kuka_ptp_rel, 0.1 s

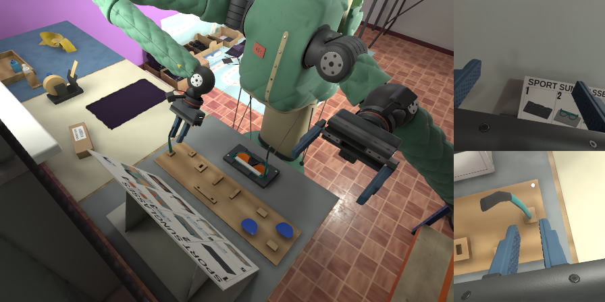R joints 109 28 -114 135 57 -78 -71, 598 4 71, 57 2 -82, 7 -100 3, 24. L joints 6 69 27 138 42 -62 -138, 625 495 394, 100 2 -9, 2 -100 0, 110. Torso joints 460. Camera 923 553 719, -48 -45 -75, -72 69 5

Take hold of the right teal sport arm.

R: PTP_REL {A1 0.00, A2 -0.02, A3 0.02, A4 -0.18, A5 0.03, A6 0.09, A7 -0.13}
